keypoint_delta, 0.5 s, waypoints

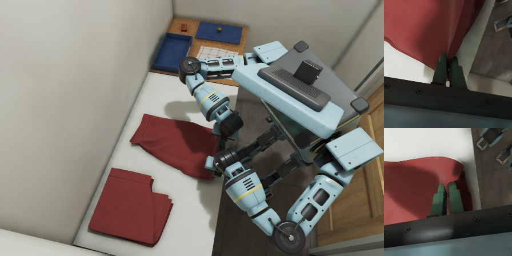R 141 997 565, -10 96 27, 96 16 -22, 7. L 100 996 391, -13 98 18, 96 17 -23, 7. Base. Camera 1059, 0 85 52, 100 0 0

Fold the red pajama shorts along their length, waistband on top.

R468500486504502498494500500 L468500486496499500504501498 B465501498
